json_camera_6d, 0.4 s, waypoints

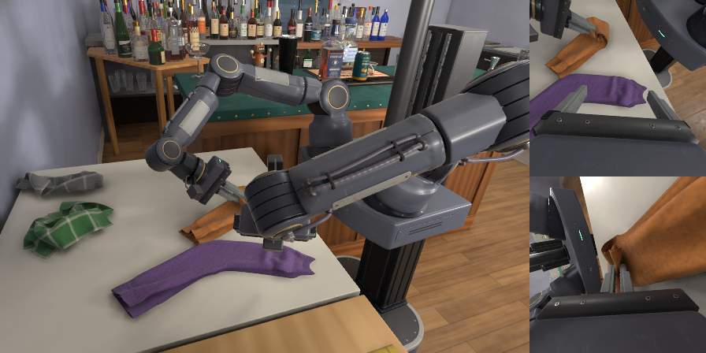R -65 54 894, 74 46 49, -63 74 24, 7. L 19 107 654, 2 32 95, 100 8 -5, 110. Base. Camera 1301, 4 -87 -49
{"right": {"position": [-0.065, 0.054, 0.894], "rotation": [0.254, 0.485, -0.837, -0.626, 0.742, 0.239], "gripper": 0.007}, "left": {"position": [0.019, 0.107, 0.654], "rotation": [0.094, -0.944, 0.315, 0.995, 0.083, -0.049], "gripper": 0.110}, "base": [0.000, 0.000, 0.000]}

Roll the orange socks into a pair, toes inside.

{"right": {"position": [-0.065, 0.052, 0.893], "rotation": [0.256, 0.484, -0.837, -0.626, 0.742, 0.238], "gripper": 0.022}, "left": {"position": [0.018, 0.106, 0.655], "rotation": [0.095, -0.944, 0.315, 0.995, 0.083, -0.049], "gripper": 0.110}, "base": [0.000, 0.000, 0.000]}
